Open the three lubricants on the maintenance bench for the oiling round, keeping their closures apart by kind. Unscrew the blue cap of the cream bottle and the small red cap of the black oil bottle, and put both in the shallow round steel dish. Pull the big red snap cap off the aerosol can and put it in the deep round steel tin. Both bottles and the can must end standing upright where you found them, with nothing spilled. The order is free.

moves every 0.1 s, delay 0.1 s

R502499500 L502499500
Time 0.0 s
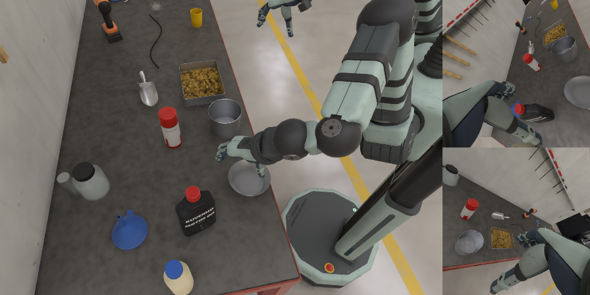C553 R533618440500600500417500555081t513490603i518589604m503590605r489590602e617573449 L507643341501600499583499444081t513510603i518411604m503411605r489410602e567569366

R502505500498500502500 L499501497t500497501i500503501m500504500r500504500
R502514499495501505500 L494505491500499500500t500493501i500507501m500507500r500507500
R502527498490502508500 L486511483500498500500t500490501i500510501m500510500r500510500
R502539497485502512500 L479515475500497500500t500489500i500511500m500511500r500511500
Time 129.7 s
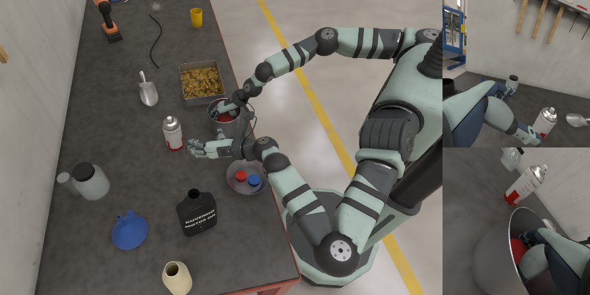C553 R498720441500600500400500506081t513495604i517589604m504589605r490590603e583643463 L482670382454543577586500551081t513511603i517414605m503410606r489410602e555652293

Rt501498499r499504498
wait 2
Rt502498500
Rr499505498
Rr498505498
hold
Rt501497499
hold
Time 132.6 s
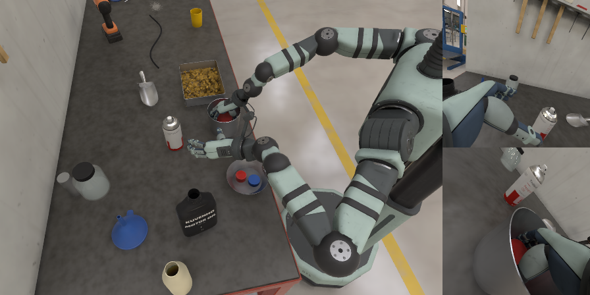C553 R498720441500600500400500506080t513497603i517589604m504589605r490590603e583643463 L482670382454543577586500551081t513511603i517414605m503410606r489410602e555652293

hold
hold
hold
hold
hold
hold
Rr499504499
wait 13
Rr499505499
hold
hold
hold
Rr498504498
Rt501496499
hold
hold
Rr499505498
hold
hold
Rr500505498
Rt502496500
hold
hold
hold
hold
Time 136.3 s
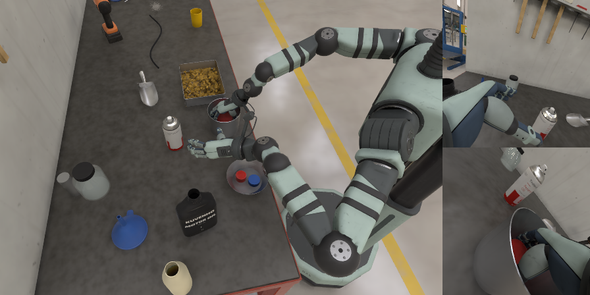C553 R498720441500600500400500506081t514496604i517589604m504590605r489590602e583643463 L482670382454543577586500551081t513511603i517414605m503410606r489410602e555652293

Rt501498499
hold
Rt500498499
Rt499501501i500499500m500498500r500501499
Rt498499501i500496501m500495500r500495500
Rt499498501i500495501m500494500r500494500
Rr500494501
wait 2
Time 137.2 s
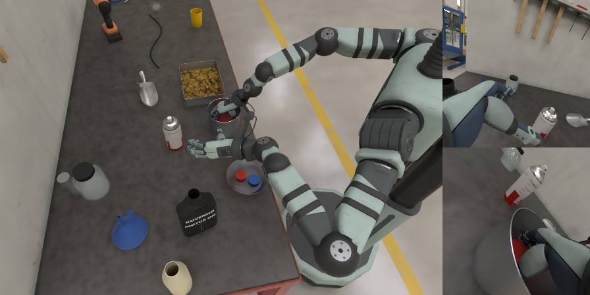C553 R498720441500600500400500506077t513495605i517584605m504584605r489585602e583643463 L482670382454543577586500551081t513511603i517414605m503410606r489410602e555652293

hold
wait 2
R502492500 L507499492
R503482501 L512499484
R503467500 L515499479
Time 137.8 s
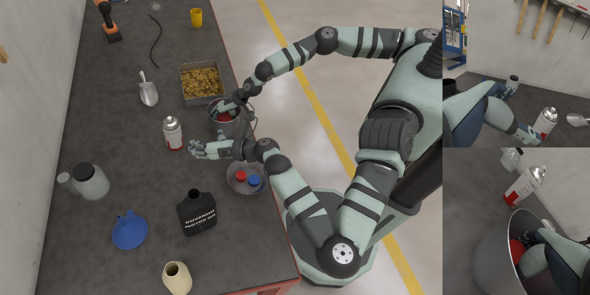C553 R498718441500600500400500506076t513495605i517583605m504584605r489584602e583642463 L483671379454543577586500551081t513511603i517414605m503410606r489410602e557654293

R505456500 L514498481
R511449500 L509499488
R519450501
R527455502e513470522 L501499501
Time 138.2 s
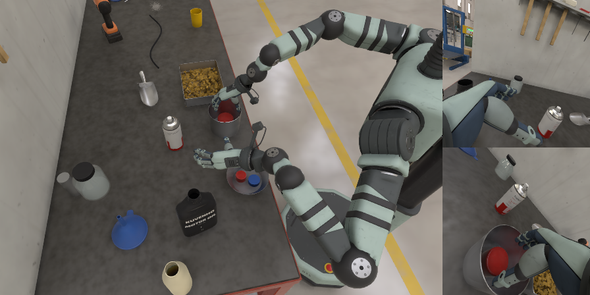C553 R501699441500600501400500506076t513495605i517583605m504583605r489584602e584631468 L488670373454543577586500551081t513511603i517414605m503410606r489410602e568663291

R531461501e515476523
R528470500
R521479500
R511490500
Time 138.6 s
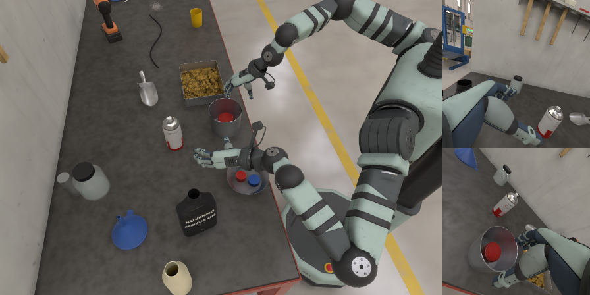C553 R512685441500600501400499506076t513495605i517583605m504583605r489584602e590620477 L488670373454543577586500551081t513511603i517414605m503410606r489410602e568663291

R504496500
hold
hold
hold
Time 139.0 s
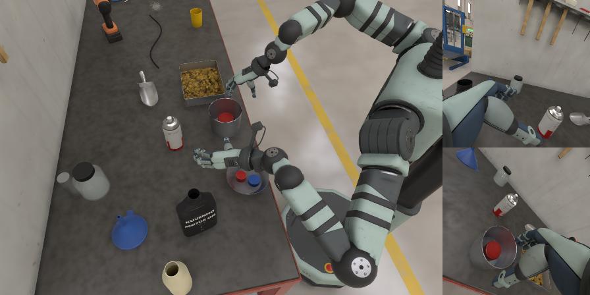C553 R513683441500600501400500506076t513495605i517583605m504583605r489584602e591618478 L487670373454543577586500551081t513511603i517414605m503410606r489410602e568663291

hold
hold
L502499500
hold
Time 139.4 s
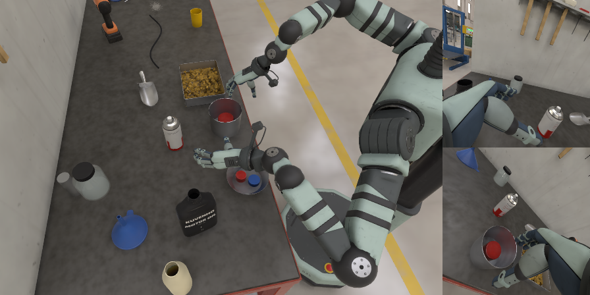C553 R513683441500600501400500506076t513495605i517583605m504583605r489584602e591618478 L487670373454543577586500551081t513511603i517414605m503410606r489410602e568663291

hold
hold
hold
hold
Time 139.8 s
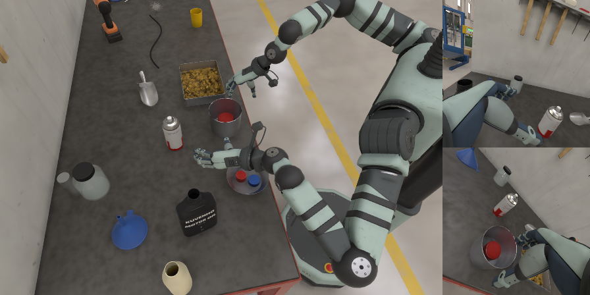C553 R513683441500600501400500506076t513495605i517583605m504583605r489584602e591618478 L487670373454543577586500551081t513511603i517414605m503410606r489410602e568663291

hold
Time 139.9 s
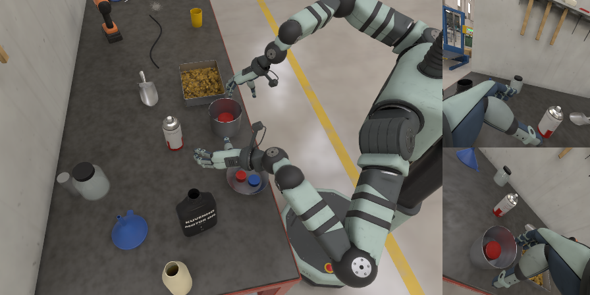C553 R513683441500600501400500506076t513495605i517583605m504583605r489584602e591618478 L487670373454543577586500551081t513511603i517414605m503410606r489410602e568663291

hold
hold
hold
hold
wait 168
done
